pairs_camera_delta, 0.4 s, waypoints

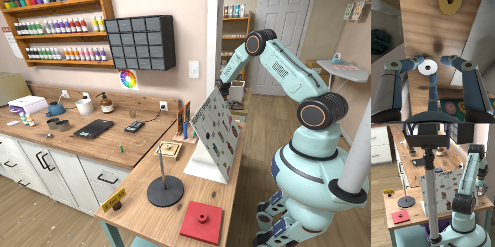R 248 -20 1194, 7 90 43, -70 35 -62, 42, tips 0 -30 147, 23 13 146, -27 15 147. Base. Camera 603, -5 -87 -49

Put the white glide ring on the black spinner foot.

position x=+15 y=-68 z=-42 rotation rx=+0.0 ry=-1.2 rz=-0.6 grip=+1 thumb thumb_x=+0 thumb_y=+1 thumb_z=-1 index index_x=+2 index_y=+1 index_z=+0 middle middle_x=+1 middle_y=-1 middle_z=-1
